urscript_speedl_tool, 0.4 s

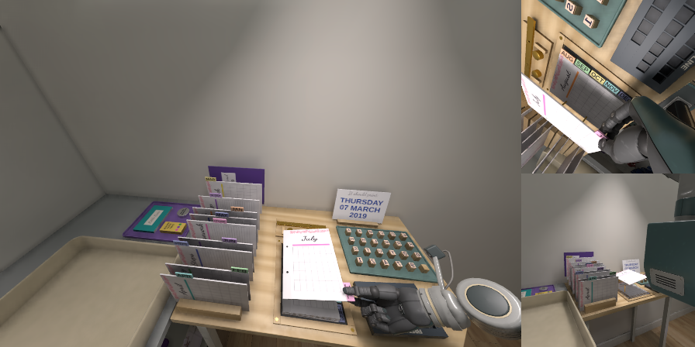R 207 463 191, -97 7 22, 10 99 12, 0, tips 15 40 124, 24 54 126, 7 52 125, -10 43 55, -22 42 51. Base. Camera 581, 0 55 84, 100 0 0

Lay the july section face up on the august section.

speedl(in_tool([-0.015, 0.087, -0.003, 0.10, -0.03, 0.05]), a=5)
rq_move(255)
set_thumb([0.000, 0.000, 0.000])
set_index([0.000, 0.000, 0.000])
set_middle([0.000, 0.000, 0.000])
set_ring([0.000, 0.000, 0.000])
set_little([0.000, 0.000, 0.000])
set_base([0.000, 0.000, 0.000])
